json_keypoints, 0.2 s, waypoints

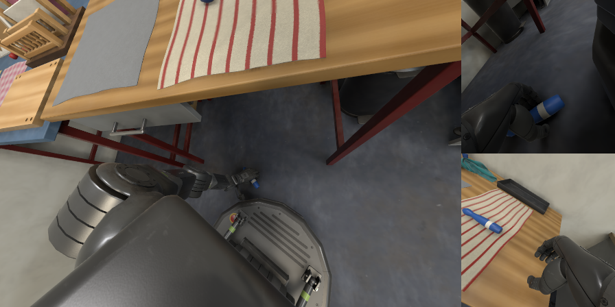R 599 47 913, -9 14 -99, 85 52 0, 42, tips 15 18 124, 21 75 126, 4 75 126, -12 76 122, -27 78 109. L 269 268 16, -5 -6 -100, -94 34 2, 50, tips 15 -15 124, 21 -78 125, 4 -80 125, -13 -79 122, -28 -81 109. Base. Head 40 49. Camera 296 51 982, 3 42 -91, 55 -76 -33
{"right": {"points": [610.1, 30.0, 1031.8, 573.0, 30.7, 913.5, 625.8, 63.2, 913.4], "thumb": [15.2, 18.4, 124.2], "index": [21.2, 75.4, 125.6], "middle": [4.4, 75.4, 125.5], "ring": [-12.2, 76.2, 121.9], "little": [-27.2, 77.6, 109.2]}, "left": {"points": [274.6, 274.9, 135.7, 236.4, 280.0, 16.9, 301.8, 256.2, 15.2], "thumb": [15.5, -14.6, 124.4], "index": [20.7, -78.5, 125.2], "middle": [3.9, -80.2, 125.2], "ring": [-12.7, -78.9, 121.7], "little": [-27.7, -80.6, 109.3]}, "base": [0.0, 0.0, 0.000], "head": [0.701, 0.863]}

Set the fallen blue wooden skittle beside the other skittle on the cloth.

{"right": {"points": [610.1, 30.4, 1031.8, 573.0, 31.0, 913.6, 625.9, 63.4, 913.4], "thumb": [15.1, 18.5, 124.2], "index": [21.1, 75.4, 126.0], "middle": [4.4, 75.5, 125.6], "ring": [-12.2, 76.3, 121.9], "little": [-27.2, 77.8, 109.2]}, "left": {"points": [273.4, 275.3, 134.2, 237.5, 279.3, 15.7, 295.6, 258.2, 13.5], "thumb": [15.5, -18.6, 124.4], "index": [20.7, -73.5, 125.2], "middle": [3.9, -75.2, 125.2], "ring": [-12.7, -73.9, 121.7], "little": [-27.7, -76.6, 109.3]}}
